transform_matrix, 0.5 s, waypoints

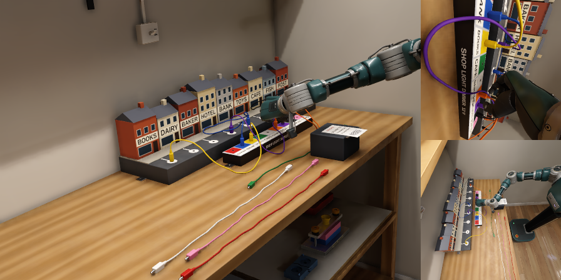R 694 -174 73, 28 -80 -53, 94 35 -2, 12, tips 15 28 124, 15 67 125, 6 43 74, -10 40 66, -21 39 59. Base. Camera -160 1148 550, 62 -71 -32, -77 -64 -8
matrix: -0.197 0.938 0.285 0.694 0.495 0.346 -0.797 -0.174 -0.846 -0.016 -0.533 0.073; gripper: 0.012; thumb: 0.015 0.028 0.124; index: 0.015 0.067 0.125; middle: 0.006 0.043 0.074; ring: -0.010 0.040 0.066; little: -0.021 0.039 0.059
base: 0.000 0.000 0.000

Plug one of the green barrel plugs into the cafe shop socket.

matrix: -0.102 0.986 0.129 0.629 0.694 0.164 -0.701 -0.250 -0.712 0.018 -0.702 0.114; thumb: 0.015 0.027 0.125; index: 0.015 0.066 0.125; ring: -0.010 0.040 0.067; little: -0.021 0.039 0.060
base: 0.001 0.000 -0.001
